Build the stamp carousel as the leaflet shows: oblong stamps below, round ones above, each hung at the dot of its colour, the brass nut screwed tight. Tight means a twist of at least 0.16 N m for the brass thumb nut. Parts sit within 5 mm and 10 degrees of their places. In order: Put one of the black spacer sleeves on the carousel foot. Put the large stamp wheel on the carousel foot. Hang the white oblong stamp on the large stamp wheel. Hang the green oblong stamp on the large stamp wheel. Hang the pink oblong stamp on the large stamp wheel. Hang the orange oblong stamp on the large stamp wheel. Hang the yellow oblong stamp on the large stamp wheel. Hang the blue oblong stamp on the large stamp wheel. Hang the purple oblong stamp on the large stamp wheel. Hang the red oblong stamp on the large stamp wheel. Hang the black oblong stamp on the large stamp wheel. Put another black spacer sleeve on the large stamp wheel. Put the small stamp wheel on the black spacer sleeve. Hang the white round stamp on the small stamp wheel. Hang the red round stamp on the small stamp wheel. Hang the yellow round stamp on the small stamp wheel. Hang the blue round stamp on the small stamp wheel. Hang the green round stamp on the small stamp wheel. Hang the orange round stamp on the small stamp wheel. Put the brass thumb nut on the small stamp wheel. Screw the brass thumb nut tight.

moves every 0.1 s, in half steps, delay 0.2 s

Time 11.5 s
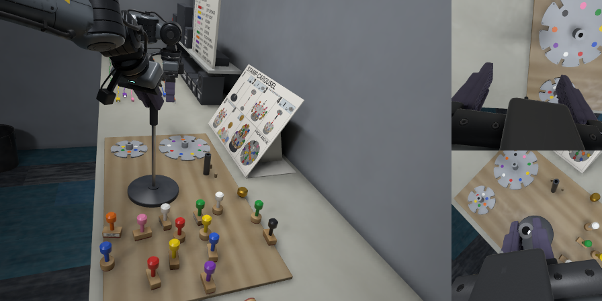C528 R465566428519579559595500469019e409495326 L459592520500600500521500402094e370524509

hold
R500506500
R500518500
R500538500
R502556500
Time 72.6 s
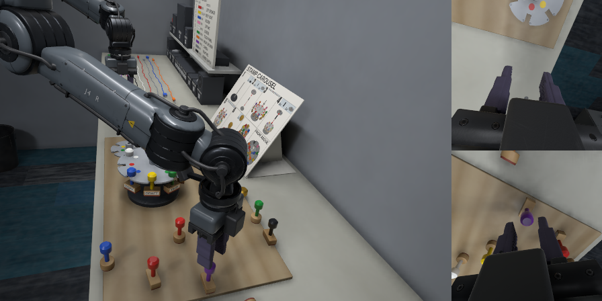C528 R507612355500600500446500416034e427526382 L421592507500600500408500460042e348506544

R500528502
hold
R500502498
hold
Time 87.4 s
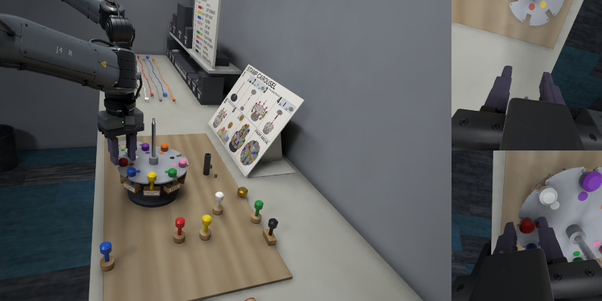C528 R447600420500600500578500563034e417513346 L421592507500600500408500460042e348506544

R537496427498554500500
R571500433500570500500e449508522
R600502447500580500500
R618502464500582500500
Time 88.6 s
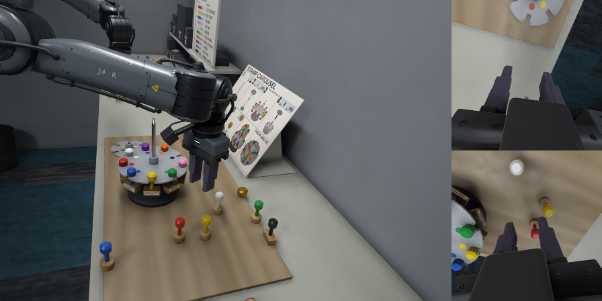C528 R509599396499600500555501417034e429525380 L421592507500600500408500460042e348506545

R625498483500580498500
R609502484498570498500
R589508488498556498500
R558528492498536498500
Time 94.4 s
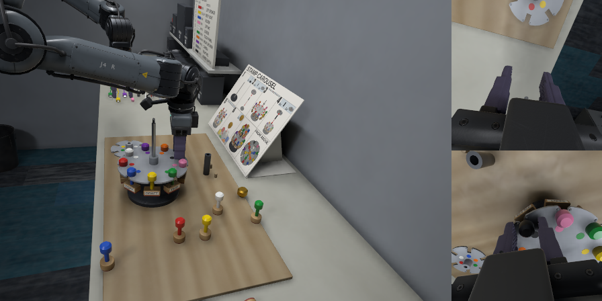C528 R480605439500600500521500402034e417526381 L421592507500600500408500460042e348506544

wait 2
R500482500 L508500495500498500494
R500460500 L517500489498496500500
R506444500 L542500471494492498500
R514440493 L569502455492488497500
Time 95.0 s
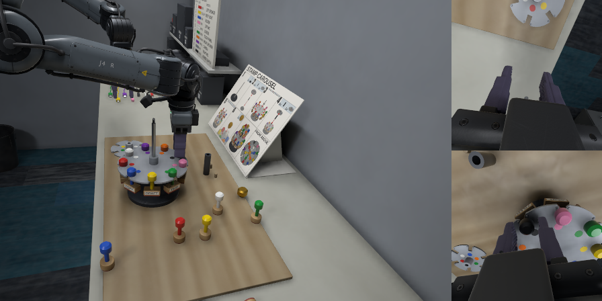C528 R480600439500600500521500402034e415526382 L423592506500600499409500459042e349508541

R534460470 L592506441490484495500
R546486443 L604510435489480493500
R538498411 L607514430489478491500
R524502388 L607520430487480491500
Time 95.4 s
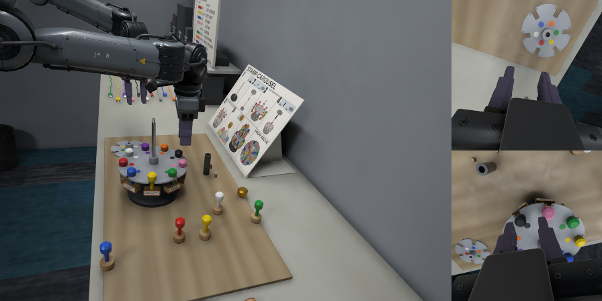C528 R487592430500600500521500402034e412526387 L445594492505599491416500446036e359518527

R513502377 L603524431487480493500
R511500375 L607526430489480491500
R511500375 L607528432489480489500
R511500375 L606528434489480489500
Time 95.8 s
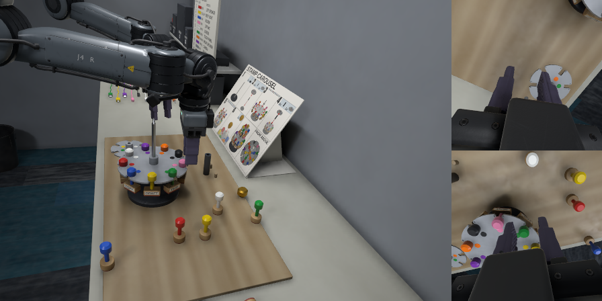C528 R490592403500600500521500402034e406526389 L469600476514598484425500434036e379525521

R511500373 L605526432489480489500
R511500375 L602522437491480489500
R511500379 L583516450493484490500
R510500387 L558512464496488494500
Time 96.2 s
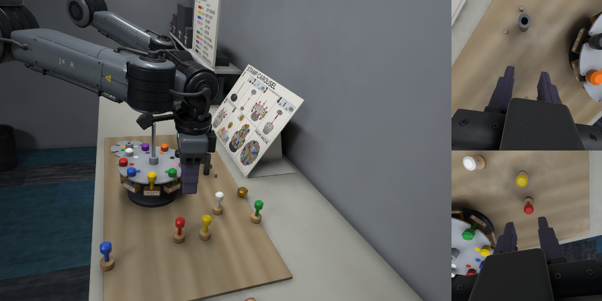C528 R493592375500600500521500402034e409526393 L491605462524595480435500424036e399527514

R506500413 L531508480498492496500
R504498444 L512504493
R502500474 L500504502
R503500492
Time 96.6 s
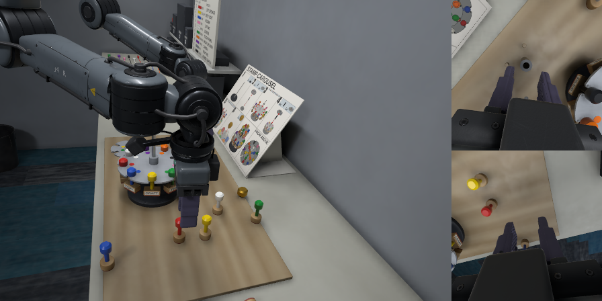C528 R494592359500600500521500402034e416527392 L497606458527594479439500421036e407526509

hold
hold
R498500500
hold
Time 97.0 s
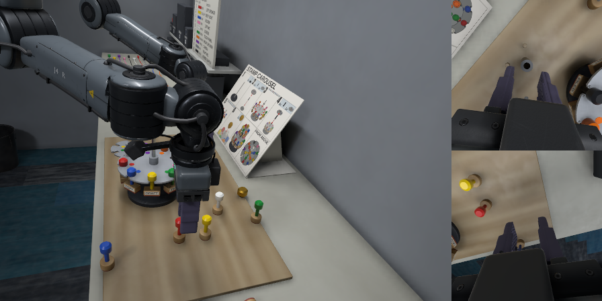C528 R494592358500600500521500402034e417527391 L497607458527594479439500421036e407526509

hold
hold
L506514498
L510530493
L515542489
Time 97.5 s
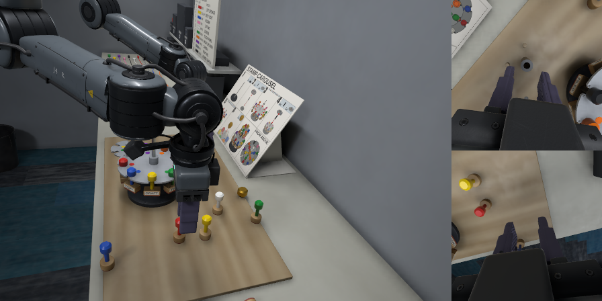C528 R494592358500600500521500402034e417527391 L497607458527594479439500421036e408526509

L515548489498500500464
L510534493
L504514498
hold
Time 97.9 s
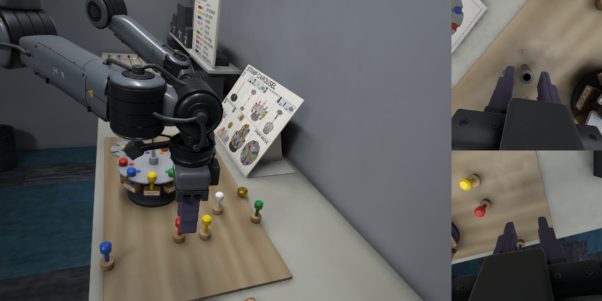C528 R494592358500600500521500402034e417527391 L500617456526594479439499421036e415524506

hold
hold
hold
hold
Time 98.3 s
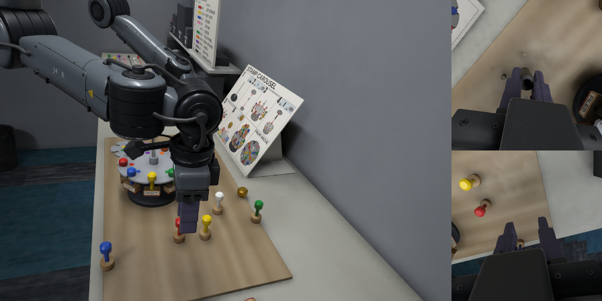C528 R494592358500600500521500402034e417527391 L501617456527594478439499421018e415524505

L500488500
L500468500
L500434500
L498402498
L494384496
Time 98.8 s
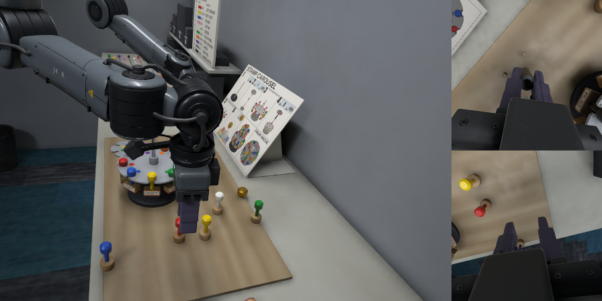C528 R494592358500600500521500402034e417527391 L501610456527594478439499421018e411525507

L487378489
L466374470
L442376450502500500500
L421384431
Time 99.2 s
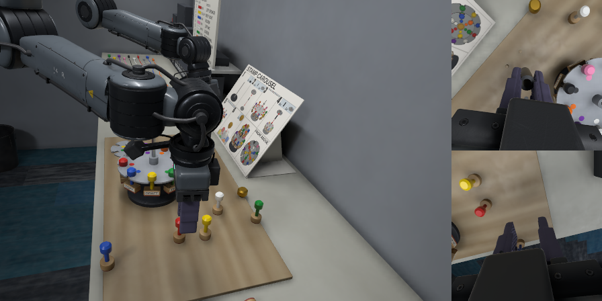C528 R494592358500600500521500402034e417527391 L495579452527594479439500421018e402526508

L408396422500500500500
L404428419
L408464422
L425488437
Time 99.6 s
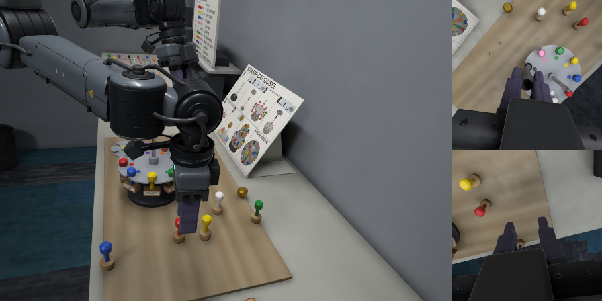C528 R494592358500600500521500402034e417527391 L475560435528594479439500421018e400527512

L447498456
L470502476
L489500489
L498500496
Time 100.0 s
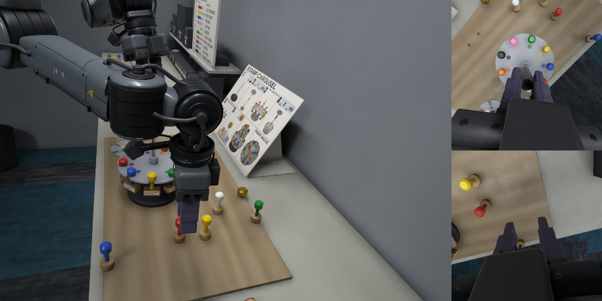C528 R494592358500600500521500402034e417527391 L465559427527594479439500421018e405526515

hold
hold
hold
L500504502
L502508502
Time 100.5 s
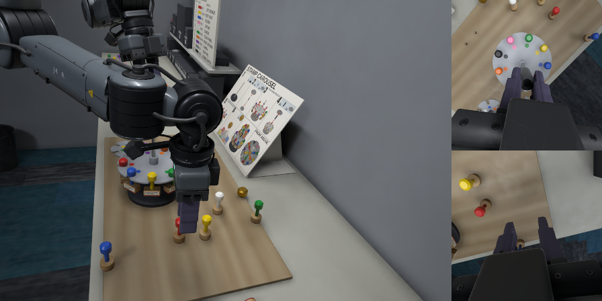C528 R494592358500600500521500402034e417527391 L465559427527594479439500421018e405526514

L502510502
L500510500
L500510500
L500510500
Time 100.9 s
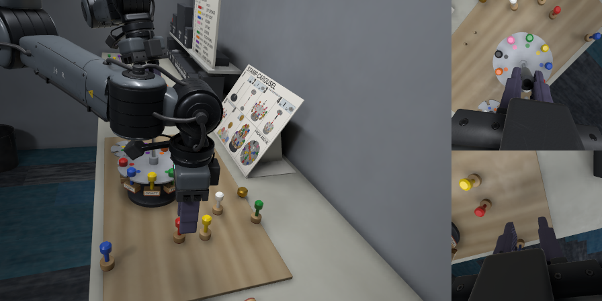C528 R494592358500600500521500402034e417527391 L465562427527594479439500421018e404526515

L500510500
L500510500
L500510500
L500512500
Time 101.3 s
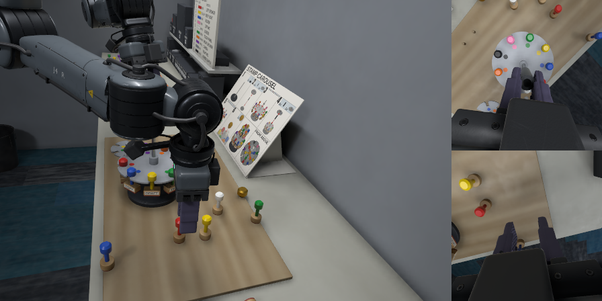C528 R494592358500600500521500402034e417527391 L465564427527594479439500421018e404526515

L500512500
L500510500
L500506500
hold
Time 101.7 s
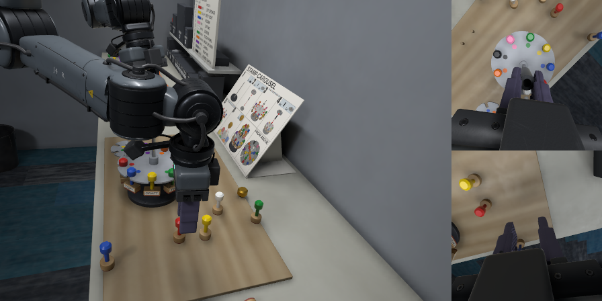C528 R494592358500600500521500402034e417527391 L465566427527594479439500421018e404526516

hold
L500508500
L500518500
L500538500
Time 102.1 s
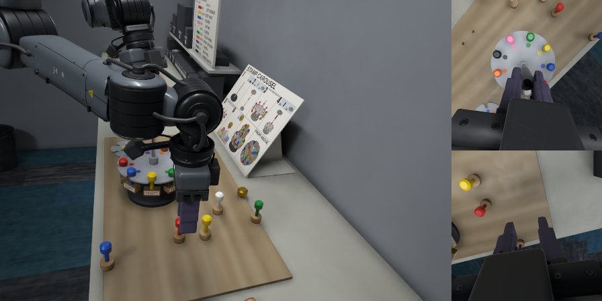C528 R494592358500600500521500402034e417527391 L465567427527594479439500421018e404526516

L500556500
L500566500
L500564500
L500554500
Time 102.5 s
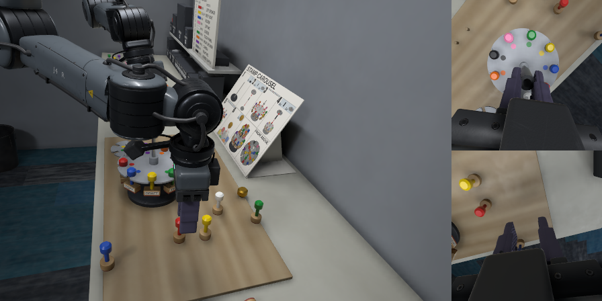C528 R494592358500600500521500402034e417527391 L465580427527594479439500421018e405526516

L500542500
L500526500
L500514500500500500518
L500506500
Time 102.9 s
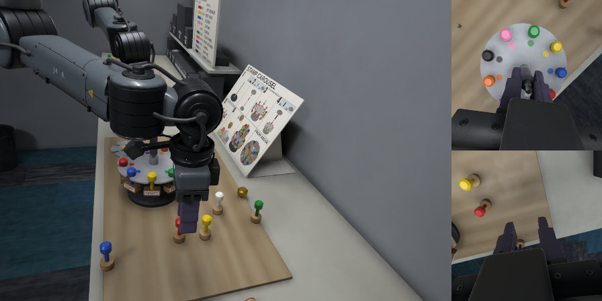C528 R494592358500600500521500402034e417527391 L465588427527594479439500421018e405526516

L500502500
hold
hold
hold
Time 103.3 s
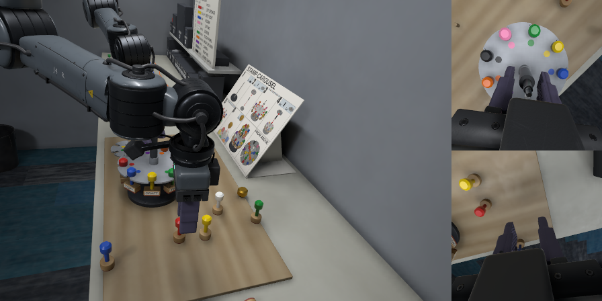C528 R494592358500600500521500402034e417527391 L465589427527594479439500421036e405526516

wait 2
L500486500
L500468500
L500440500
L498422504500500500503
L491436515502496502500
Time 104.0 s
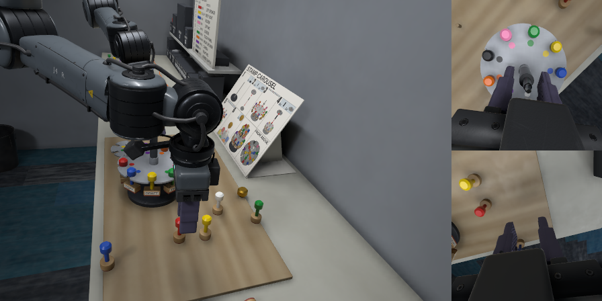C528 R494592358500600500521500402034e417527391 L465581427527594479439500421036e404526517

L482468529504492506500
L468502552507486510500
L457528575507480512500
L450552588509476513500
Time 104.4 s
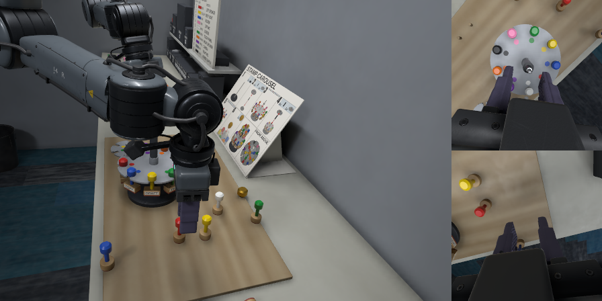C528 R494592358500600500521500402034e417527391 L461573434525595483444500417039e401526521

L446566590509476513500
L446572590507476514500
L444574592507476516500
L444576590505474516500
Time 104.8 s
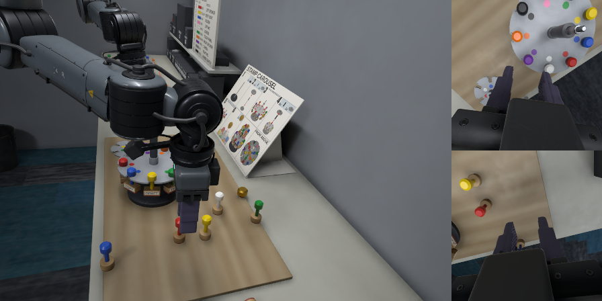C528 R494592358500600500521500402034e417527391 L450587453517598493460500408039e390524532

L446574588505476516500
L448574586505478516500
L453572577503478514500
L464564557503484510500
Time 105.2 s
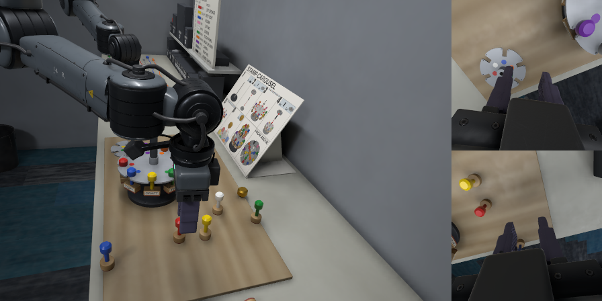C528 R494592358500600500521500402034e417527391 L438603473505600498477500403039e373521534

L478554534502490506500
L493536517
L496518504
L498508500
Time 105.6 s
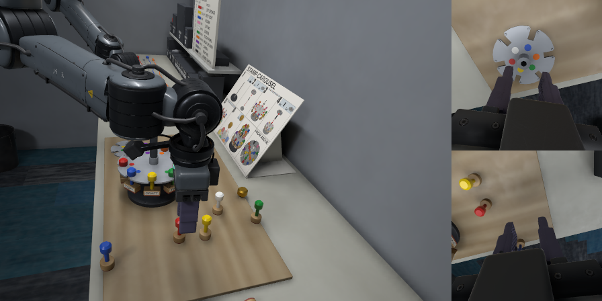C528 R494592358500600500521500402034e417527391 L432615482500600500486500401039e368520532

L500502500
hold
hold
L502516500
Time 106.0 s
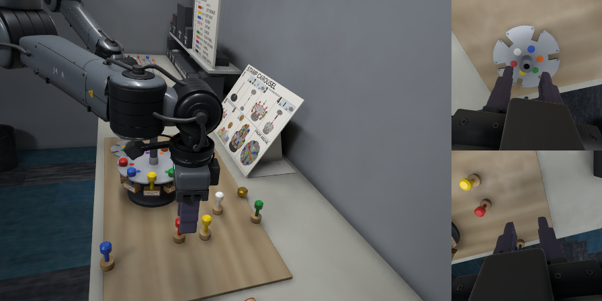C528 R494592358500600500521500402034e417527391 L432616482500600500486500401039e368521532

L506532500
L506546500
L502550500500500500461
L498534500
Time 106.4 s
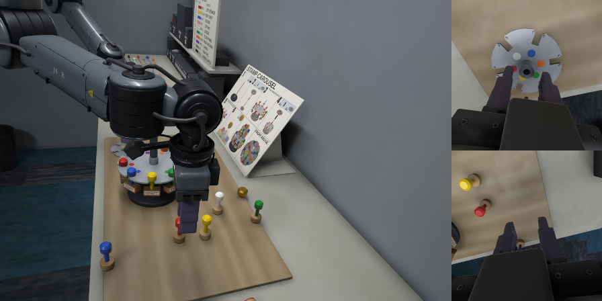C528 R494592358500600500521500402034e417527391 L433623482500600500486500401039e370522529

L500514500
hold
hold
hold
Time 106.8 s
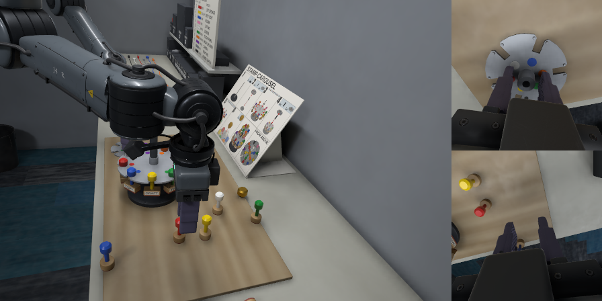C528 R494592358500600500521500402034e417527391 L433628482500600500486500401024e372523528

hold
hold
L500486500
L500468500
L500434500
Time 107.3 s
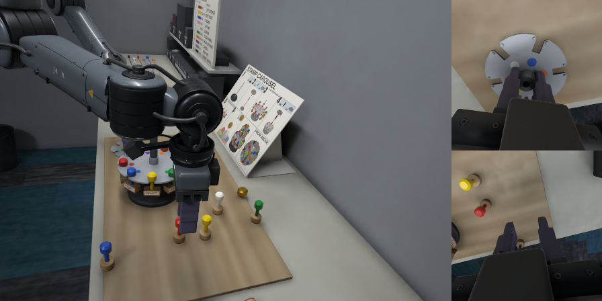C528 R494592358500600500521500402034e417527391 L433625482500600500486500401023e372522528

L502402498
L504384496
L509376485500504502500
L525374460500510502500
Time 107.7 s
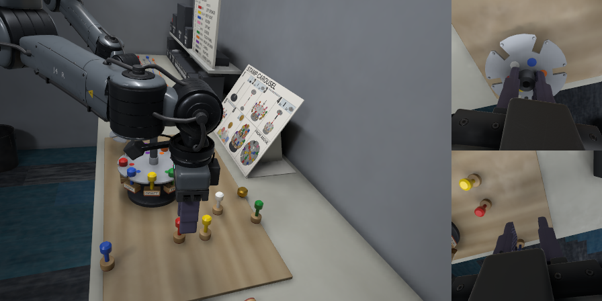C528 R494592358500600500521500402034e417527391 L433603481500600500486500401023e366519533

L541376433500514500500
L556382410500520500500
L563396395500524502500
L564430389500526500500
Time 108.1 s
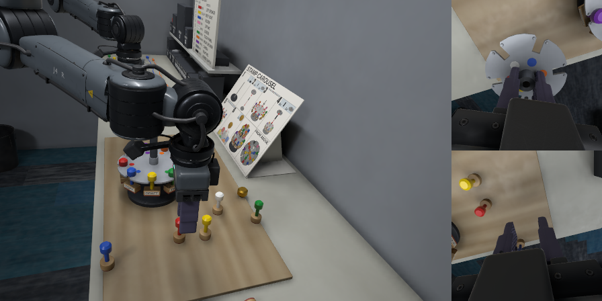C528 R494592358500600500521500402034e417527391 L443577466500600500473500404023e374523530

L564464389500526500500
L564486391500524500500
L563494393498524500500
L556498408498520500500
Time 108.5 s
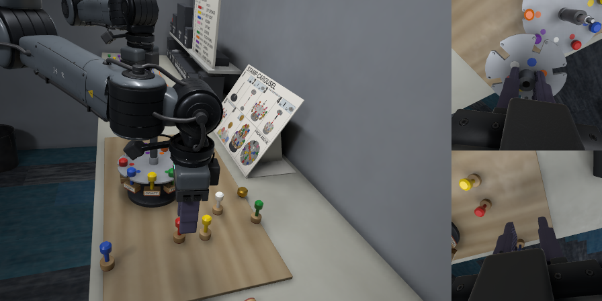C528 R494592358500600500521500402034e417527391 L457570441499600500455500411023e394527510

L545498427500516498500
L527500454500510498500
L511500479498506500500
L504500496498502500500
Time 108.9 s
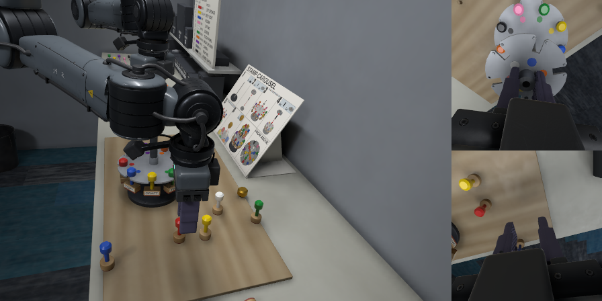C528 R494592358500600500521500402034e417527391 L465570427500600500446500416023e406524496

hold
L500500500
hold
hold
hold
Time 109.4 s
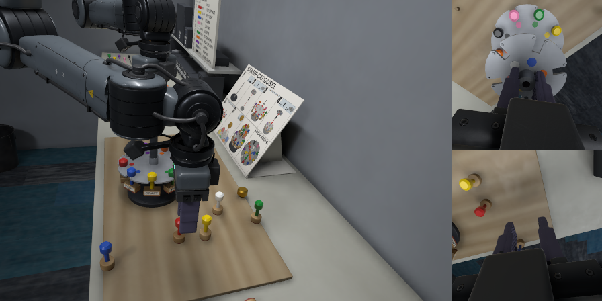C528 R494592358500600500521500402034e417527391 L465570427500600500445500416023e406524495

L500500500
L500504498
L498508498
L500510500
L500510502
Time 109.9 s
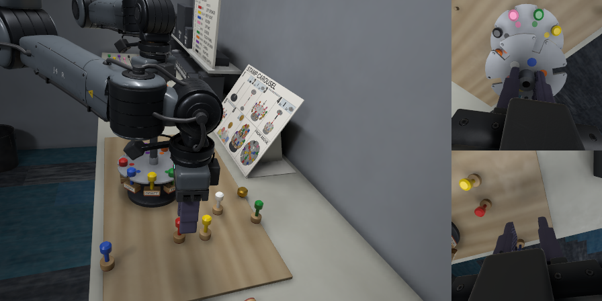C528 R494592358500600500521500402034e417527391 L465571427500600500445500416023e406524495

L500510500
L500510500
L500510500
L500510500
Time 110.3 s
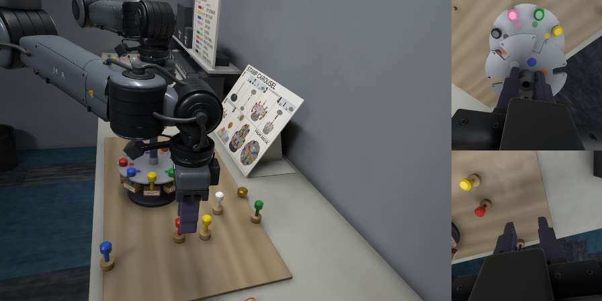C528 R494592358500600500521500402034e417527391 L465573427500600500445500416023e406524496

L500510500
L500510500
L500510500
L500508500
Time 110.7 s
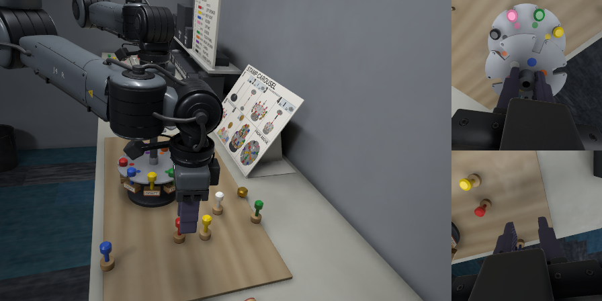C528 R494592358500600500521500402034e417527391 L465576427500600500445500416023e406524496

hold
hold
hold
L500510500
L500520500
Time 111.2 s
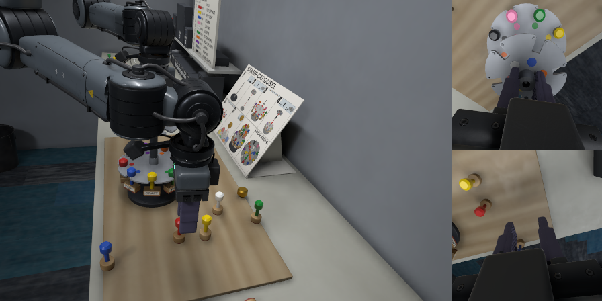C528 R494592358500600500521500402034e417527391 L465577427500600500445500416023e406524496

L500520500
L500516500500500500517
L500510500
L500504500
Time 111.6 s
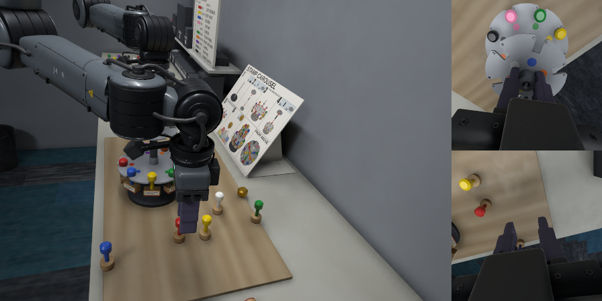C528 R494592358500600500521500402034e417527391 L465581427500600500445500416023e407524496

hold
hold
hold
hold
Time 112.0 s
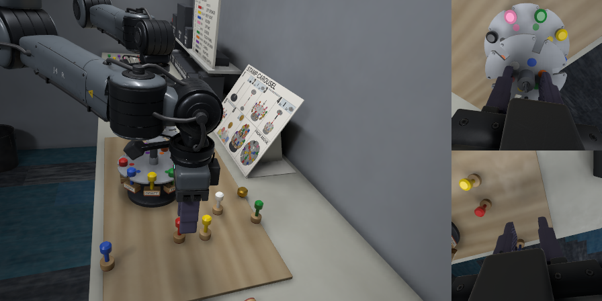C528 R494592358500600500521500402034e417527391 L465581427500600500445500416040e407524496

hold
R503500508500504500500 L500484500
R505500520500512500500 L500468500
R513502547500526500500 L498458504
R523506575500540500500 L497458512
R529514598500554500500 L491474537
